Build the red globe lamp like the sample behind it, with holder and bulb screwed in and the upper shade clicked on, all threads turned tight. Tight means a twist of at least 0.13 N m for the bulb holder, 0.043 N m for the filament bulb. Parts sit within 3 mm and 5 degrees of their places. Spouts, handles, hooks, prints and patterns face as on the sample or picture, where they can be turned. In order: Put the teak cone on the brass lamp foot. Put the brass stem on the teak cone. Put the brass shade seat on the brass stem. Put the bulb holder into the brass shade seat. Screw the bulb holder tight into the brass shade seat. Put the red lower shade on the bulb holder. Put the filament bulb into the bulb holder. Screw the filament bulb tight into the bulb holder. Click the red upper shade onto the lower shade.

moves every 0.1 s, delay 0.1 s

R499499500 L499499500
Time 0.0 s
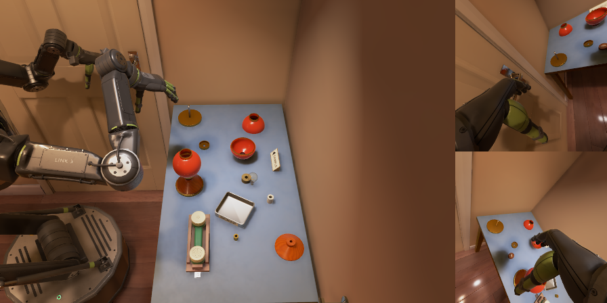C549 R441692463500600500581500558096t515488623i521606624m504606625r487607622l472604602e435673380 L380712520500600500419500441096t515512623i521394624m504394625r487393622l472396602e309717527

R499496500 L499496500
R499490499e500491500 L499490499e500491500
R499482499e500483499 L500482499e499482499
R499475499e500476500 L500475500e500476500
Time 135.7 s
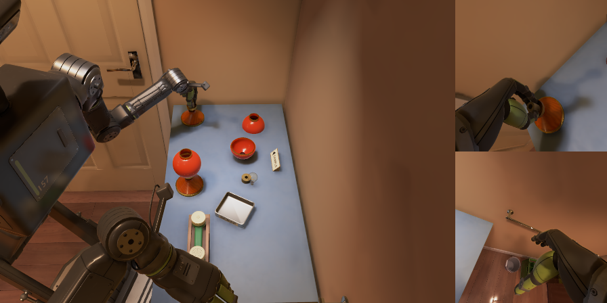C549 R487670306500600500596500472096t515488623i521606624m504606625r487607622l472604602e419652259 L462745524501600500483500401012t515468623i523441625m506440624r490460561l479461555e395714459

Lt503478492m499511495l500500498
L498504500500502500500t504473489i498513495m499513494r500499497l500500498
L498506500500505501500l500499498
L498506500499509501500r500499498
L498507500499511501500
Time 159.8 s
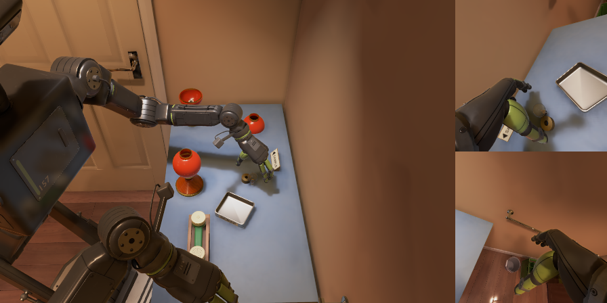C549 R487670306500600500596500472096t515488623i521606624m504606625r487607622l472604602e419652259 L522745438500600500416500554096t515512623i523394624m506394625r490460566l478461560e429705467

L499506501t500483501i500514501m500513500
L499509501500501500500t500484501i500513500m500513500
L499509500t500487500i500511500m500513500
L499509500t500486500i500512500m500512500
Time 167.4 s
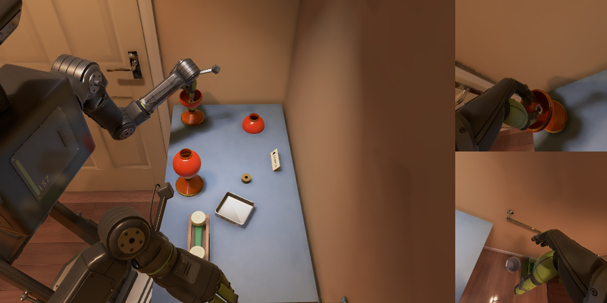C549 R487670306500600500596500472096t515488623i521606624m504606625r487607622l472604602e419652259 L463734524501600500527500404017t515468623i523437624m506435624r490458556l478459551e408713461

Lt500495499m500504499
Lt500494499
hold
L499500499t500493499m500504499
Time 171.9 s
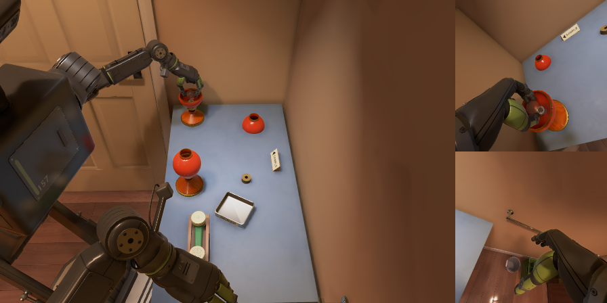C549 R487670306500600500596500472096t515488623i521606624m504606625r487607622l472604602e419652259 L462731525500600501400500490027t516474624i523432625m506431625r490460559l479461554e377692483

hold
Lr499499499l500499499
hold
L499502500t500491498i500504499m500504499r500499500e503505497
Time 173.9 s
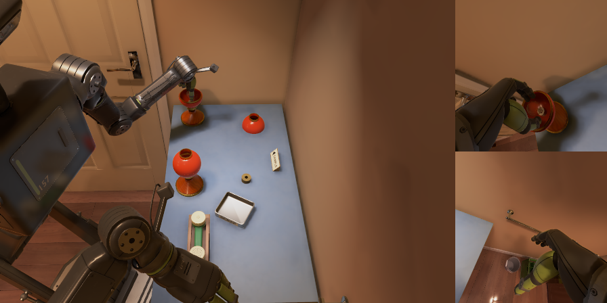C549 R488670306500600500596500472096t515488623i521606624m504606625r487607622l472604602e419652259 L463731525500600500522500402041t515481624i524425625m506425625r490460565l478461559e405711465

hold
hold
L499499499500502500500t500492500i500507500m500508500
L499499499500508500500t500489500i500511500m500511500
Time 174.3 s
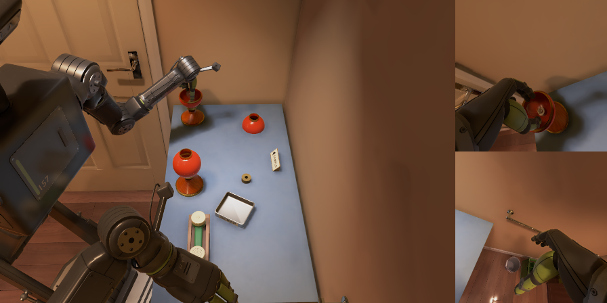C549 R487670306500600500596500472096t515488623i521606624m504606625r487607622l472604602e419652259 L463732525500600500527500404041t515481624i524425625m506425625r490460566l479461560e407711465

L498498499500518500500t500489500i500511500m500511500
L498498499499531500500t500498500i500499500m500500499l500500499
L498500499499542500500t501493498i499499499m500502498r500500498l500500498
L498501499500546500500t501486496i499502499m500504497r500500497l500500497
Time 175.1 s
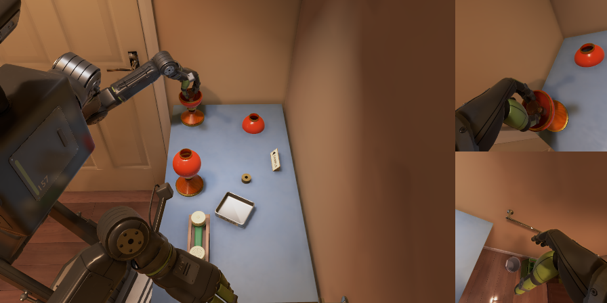C549 R487670306500600500596500472096t515488623i521606624m504606625r487607622l472604602e419652259 L462732525499600500436499423027t516474624i523432625m506431625r490460563l479461557e382704471

L498502501499543500500r500500497l500500498
L498502501499538500500r500499497l500500498
L499502501500523500500
L499502501500508500500
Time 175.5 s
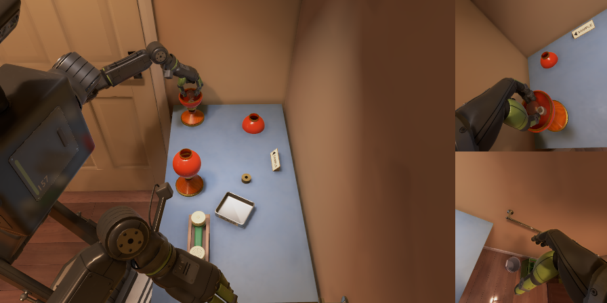C549 R487670306500600500596500472096t515488623i521606624m504606625r487607622l472604602e419652259 L462731525500600500403500476027t516474624i523433625m506431625r490460559l479460554e375692482

Lt499485496r500499498l500499498
hold
L499501501t499489497i500504499m500505498e502505497
L499499501500499500500t500496500i500501500m500502500r500500501l500500501
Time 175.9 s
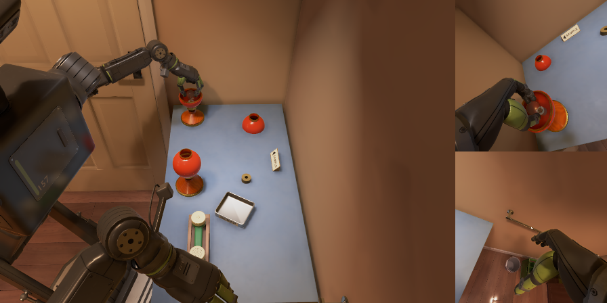C549 R487670306500600500596500472096t515488623i521606624m504606625r487607622l472604602e419652259 L462731525500600500401500483027t516474624i523433625m506432625r490458557l478459552e375691483

L499497501500496500500t500501500i500499500m500499500r500501501
L499495501500489500500t500503500i500497500m500497500
L500494500500481500500t500505500i500495500m500495500l500501501
L500496499500466500500t499507500i500493500m500495500r500501504l500500502
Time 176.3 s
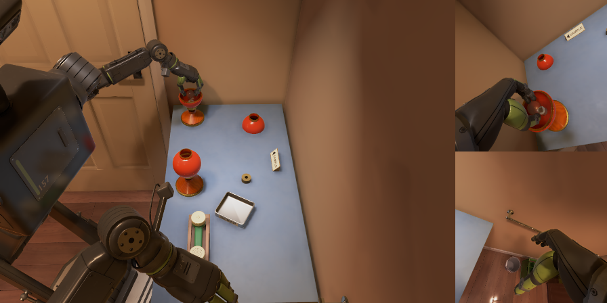C549 R487670306500600500596500472096t515488623i521606624m504606625r487607622l472604602e419652259 L462730525500600500403500476030t516476624i524431625m506430625r490459558l478459552e375693481

L500498498501453500500t499505500i500495500
L500498498501447499500m500498500r500501504l501501505e525530475
L501498500501446499500
L501500500501445500500r500500502l501501504
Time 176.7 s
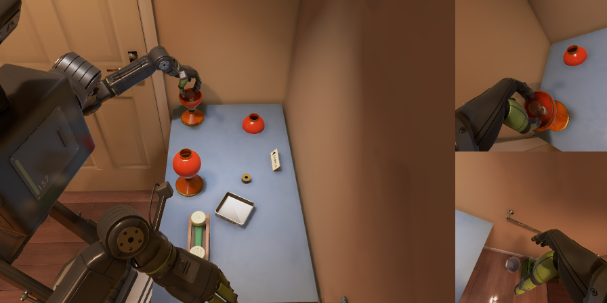C549 R487670306500600500596500472096t515488623i521606624m504606625r487607622l472604602e419652259 L462730525500600499435500424041t515482624i524425625m506425625r490460561l478460555e380702473

L500502500501446500500r500500502
L500503500501452500500r500500502l500500502
L500502499500461501500r500500502e539504495
L500501499500477501500
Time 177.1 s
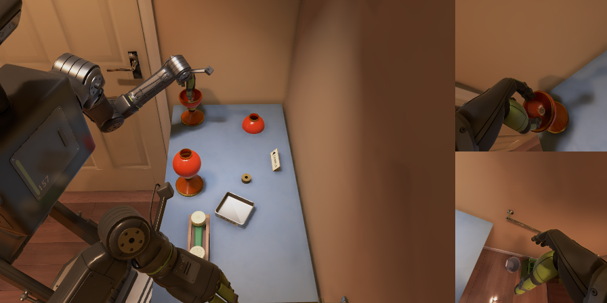C549 R487670306500600500596500472096t515488623i521606624m504606625r487607622l472604602e419652259 L462731525501600500507500400042t515482624i524425625m506425625r490460564l479461559e400711466

L499500500r500500502
hold
hold
L499498499500501500500t500494500i500506500m500506500
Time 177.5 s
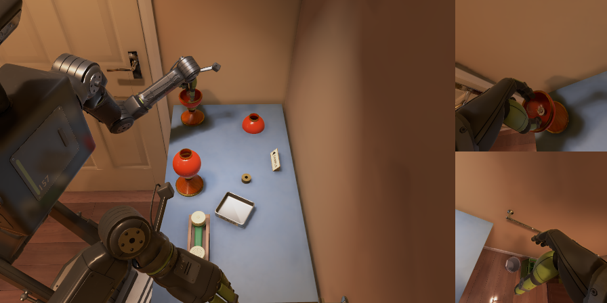C549 R487670306500600500596500472096t515488623i521606624m504606625r487607622l472604602e419652259 L462732525500600500527500404042t515482624i524425625m506425625r490460566l479461560e405711466

L499498499500507500500t500488500i500512500m500512500
L499498499500515500500t500488500i500512500r500499500
L499499499500529500500t500496499i500501499m500501499r500499499
L499500499499541500500t501491497i499500499m500502498r500500498l500500498
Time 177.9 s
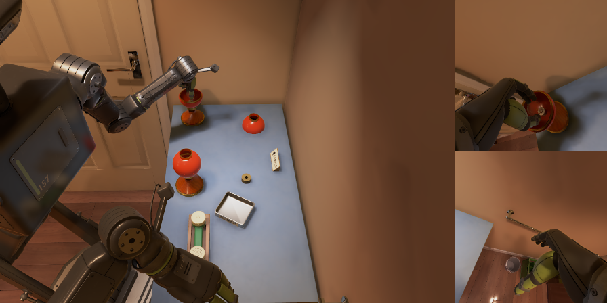C549 R488670306500600500596500472096t515488623i521606624m504606625r487607622l472604602e419652259 L462731525500600500516500401028t515476625i524433626m506432626r490460566l479461560e402710466

L498501499499546500500t502485495i499502498m500505497r500500497l501500497
L498500499499546500500i499505499
L498500500499546500500t500486497i499507499m499507498r500500497l501499497
L499501500499547500500m499508498r500500497
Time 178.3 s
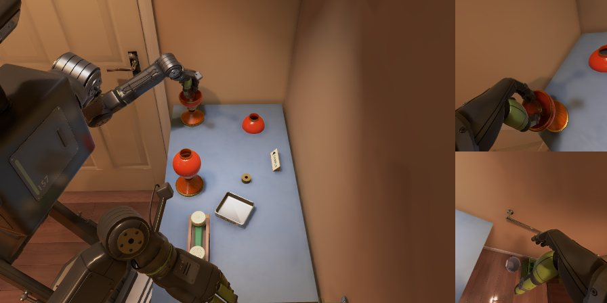C549 R487670306500600500596500472096t515488623i521606624m504606625r487607622l472604602e419652259 L462732525499600499454499411027t516473624i523432625m507431625r491460564l479461557e385706470

L499502500499546500500l500500498
L498502500499543500500m500507498r500500497l500500498
L498502500499540500500
L499502501500527500500r499500497l500499498
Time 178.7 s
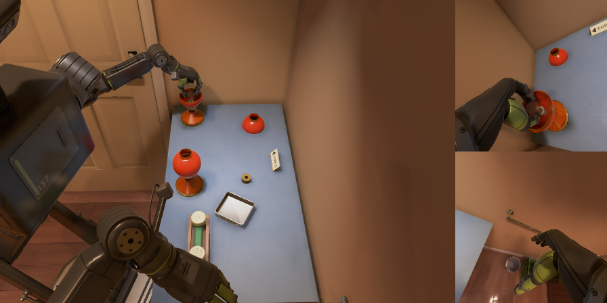C549 R487670306500600500596500472096t515488623i521606624m504606625r487607622l472604602e419652259 L462731525499600500408499460026t515474624i523433625m506432625r491460561l479460555e375694480

L499502501500511500500
L499502500
Lt499486496r500499498l500499498
Lt499488497i500505499m500505498r500499499e502505497
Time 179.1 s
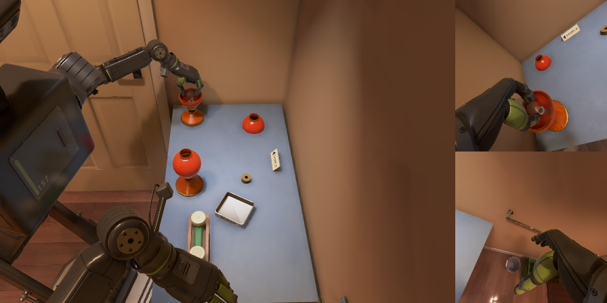C549 R487670306500600500596500472096t515488623i521606624m504606625r487607622l472604602e419652259 L462731525500600500401500483026t516474624i523433625m506432625r490460558l479459553e375690484

L499500500499499500500t500495499i500502499m500502499l500500499
L499498500500497500500t500501500i500499500m500499500r500501501l500501501
L499496500500491500500t500503500i500497500m500498500
L500495500500483500500t500505500i499495500m500496500
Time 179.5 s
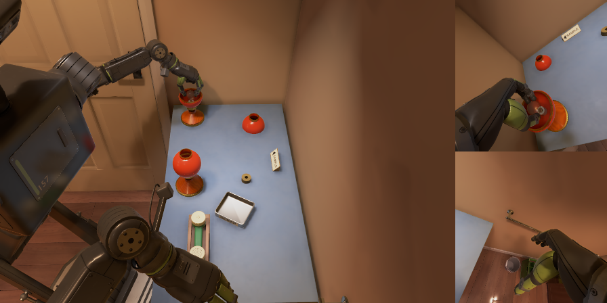C549 R487670306500600500596500472096t515488623i521606624m504606625r487607622l472604602e419652259 L462731525500600500402500482028t515475624i524432625m506431625r490459557l478459552e375691483

L500496499500469500500t500507500i500493500m500494500r500500502l500500502
L500498498501455500500t500505500i500495500r500499505e510525478
L500498499501447499500l501501505
L501498500501446499500r500501503
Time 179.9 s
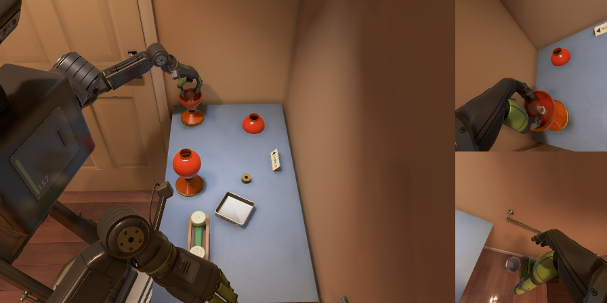C549 R487670306500600500596500472096t515488623i521606624m504606625r487607622l472604602e419652259 L462730525499600499419499441040t515481624i523426625m506426625r490460560l478460554e376697477

L501500500501446500500r500500502l500500503
L500501500501445500500r500500502l500500502
L499502500501451500500r500500502l500500502
L500503500500458500500r500500502e541506494
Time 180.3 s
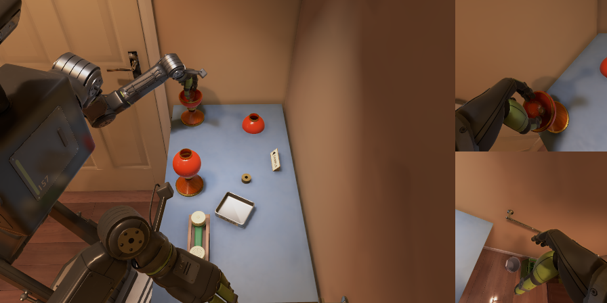C549 R487670306500600500596500472096t515488623i521606624m504606625r487607622l472604602e419652259 L462731525501600500486500401041t515482624i523425625m506425625r490460564l478460558e393708468

L499502500500474501500r500500502
L499500499500490501500
hold
hold
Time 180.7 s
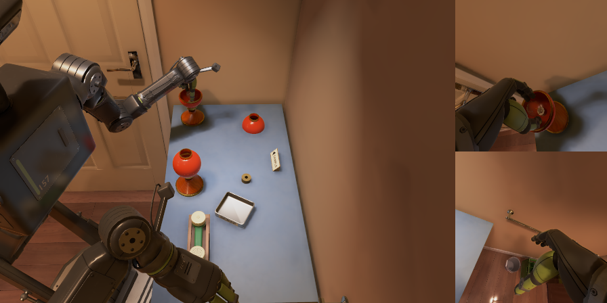C549 R488670306500600500596500472096t515488623i521606624m504606625r487607622l472604602e419652259 L462732525500600500527500404042t515482624i523425625m506425625r490460566l478461559e405710467

Lt500497500i500503500m500503500
L499498500500506500500t500488500i500511500m500511500
L499497500500513500500i500511500m500511500
L498498499500526500500t500499500i500501500m501500500
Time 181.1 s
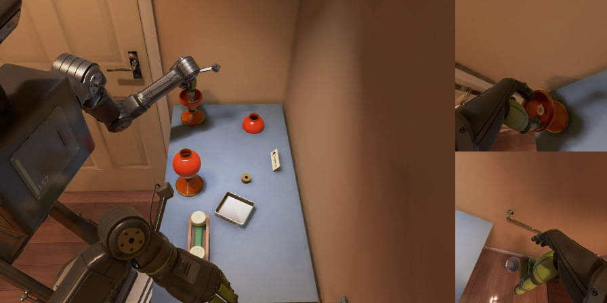C549 R487670306500600500596500472096t515488623i521606624m504606625r487607622l472604602e419652259 L462732525500600500524500403035t515478624i523428625m506428625r490460566l478461559e404710467

L498499499499538500500t500495498i500499499m500500499r500500499l501500499
L498500499499545500500t501489497i499501499m500503498r500500497l501500497
L499501499500547500500t501486497i499505499m500505498
L499501499500546500500i499505499m500505498r500500497
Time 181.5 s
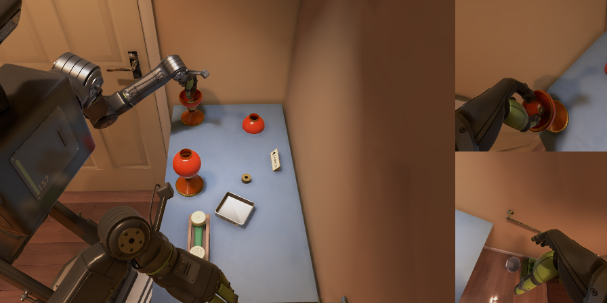C549 R487670306500600500596500472096t515488623i521606624m504606625r487607622l472604602e419652259 L462732525499600499473499404029t516475624i524431625m506431625r490460565l479461558e390707469

L499502500499546500500t500486497i500508498m500507498r500500497l500500498
L499502500499547500500l500500498
L499502500499545500500r500500497l500500498
L499502500499542500500i499507499r500500497l500499498
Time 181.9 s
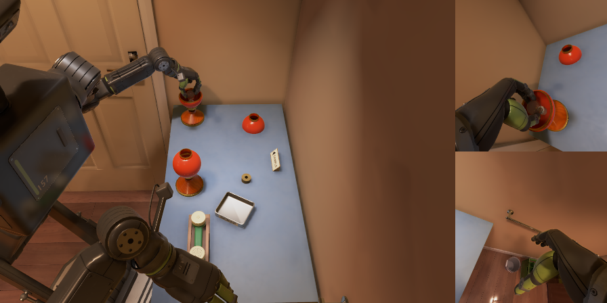C549 R487670306500600500596500472096t515488623i521606624m504606625r487607622l472604602e419652259 L462732525499600500418500443027t516474624i524432625m506431624r490460561l479460555e376697477

L499502500499529500500
L499502500499513500500r500499497l500499498
L499502499500503500500
hold
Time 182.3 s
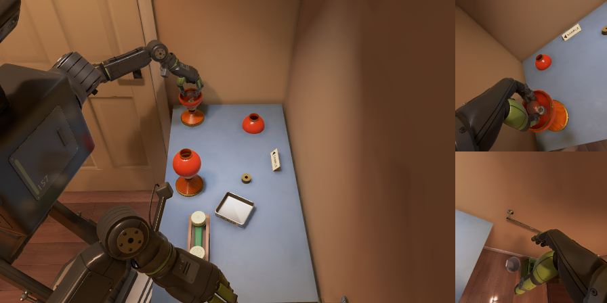C549 R487670306500600500596500472096t515488623i521606624m504606625r487607622l472604602e419652259 L462731525500600500401500483027t515474624i524432625m506432624r490460558l479459553e374689484

Lr500499499l500500499e503506497
L499500500t500493498i500503499m500503499
L500497500499498500500t500501500i500499500m500499500r500500501l500500501
L500495500500492500500t500503500i500498500m500498500r500501501l500500501
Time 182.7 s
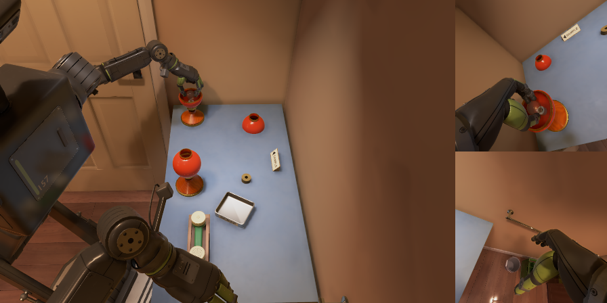C549 R487670306500600500596500472096t515488623i521606624m504606625r487607622l472604602e419652259 L462731525500600500401500483027t515474624i524432625m506432625r490459557l478459552e374690484

L500494499500485500500t500504500i500496500m500496500
L499496498500472500500t500506500i500494500m500495500r500500502l500500502
L500498498500458500500r500500504l501501504
L501498499501449499500m500497500r500501504l500500503e520531476
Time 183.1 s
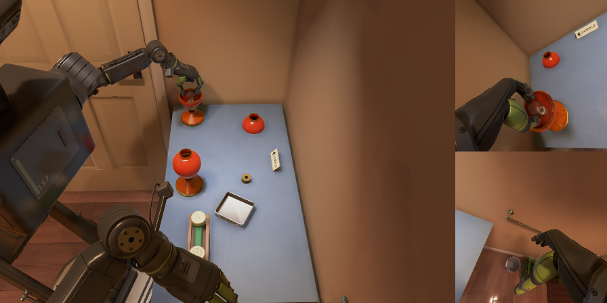C549 R487670306500600500596500472096t515488623i521606624m504606625r487607622l472604602e419652259 L462730525500600499408499460035t515478624i524428625m507428625r491460558l478459553e374692481

L501498500501446499500i500498500r500502503l500500503
L500499500501445500500i500499500r500500502l500500502
L500501500501446500500r500500502
L500502500501449500500r499499503l501501503e547514490
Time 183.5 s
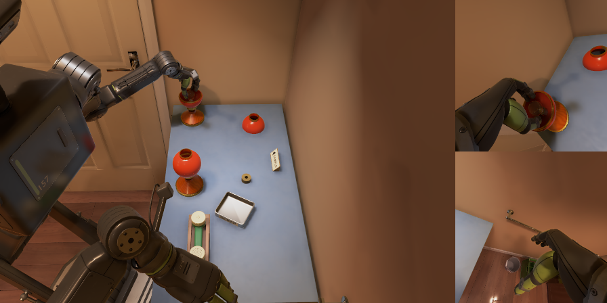C549 R487670306500600500596500472096t515488623i521606624m504606625r487607622l472604602e419652259 L462730525500600499463499407041t515481624i524425625m507425625r491461563l478460557e386705472

L500503500501457500500l500500501
L500501500500471501500l500500501
L499500499500487501500l500501501
hold
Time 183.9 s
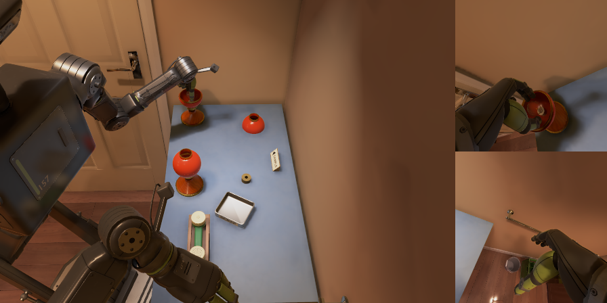C549 R488670306500600500596500472096t515488623i521606624m504606625r487607622l472604602e419652259 L462732525500600500524500403041t515481624i524425625m507425625r490460565l478460559e403709468

Lr500500501
Lt500499500i500501500
L500499500500504500500t500489500i500511500m500511500
L500499500499511500500
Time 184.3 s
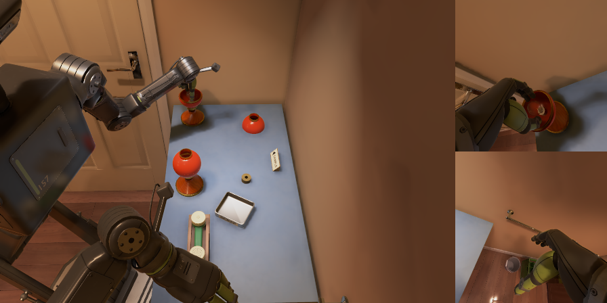C549 R487670306500600500596500472096t515488623i521606624m504606625r487607622l472604602e419652259 L462732525500600500527500404041t515481624i524425625m507425625r490460566l478461560e404710468

L499500499499523500500t500490500i500510500m500511500
L498500499500536500500t500498499i499498499m500498499r500499499l500500499
L498501498500544500500t500495498i499498499m500499499r500499498l501499498
L498501499499546500500r500500497l501500497
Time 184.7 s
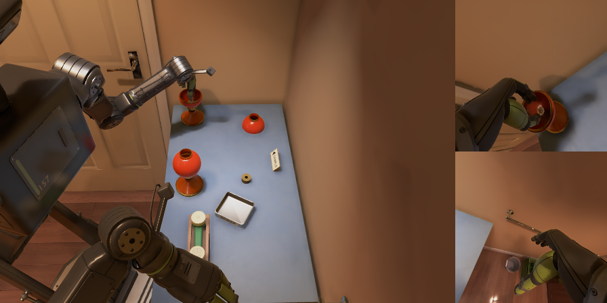C549 R487670306500600500596500472096t515488623i521606624m504606625r487607622l472604602e419652259 L463732525500600500494500400028t515476625i524433626m507432626r490460566l478461560e394708469

L498501500499547500500t500492499i500505500m500505500r500500497l501500497
L498501500499547500500i500506500m500506499r500500497l500500498
L498502500499547500500r500499498l500499498
L498502500499546500500t499492499
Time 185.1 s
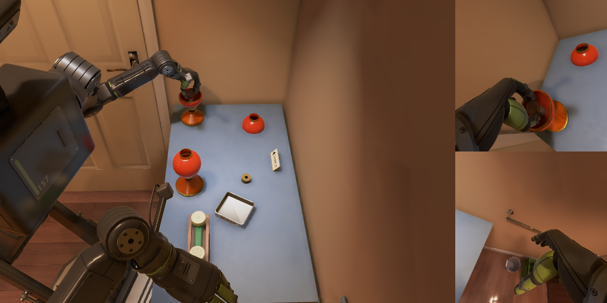C549 R487670306500600500596500472096t515488623i521606624m504606625r487607622l472604602e419652259 L462732525500600500432499427028t516475624i524432625m507431625r490460563l479461557e378700475

L498502500499543500500i499504499r500499499
L498502500500532500500
L499502500500516500500
hold
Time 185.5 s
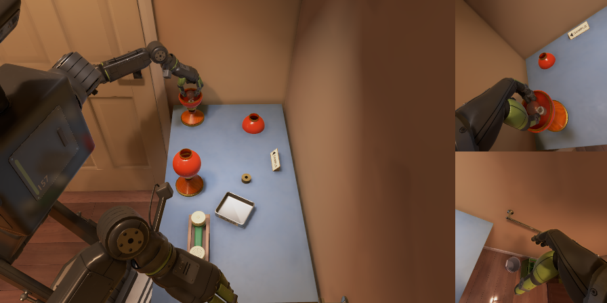C549 R487670306500600500596500472096t515488623i521606624m504606625r487607622l472604602e419652259 L462732525500600500402500479027t515475625i524433625m507431625r490459561l479460555e373688484

hold
L499500500t500493498i500503499m499503499e502505497
L499498500500497500500t500497500i500501500m500501500
L499496500500490500500t500501500i500499500m500499500
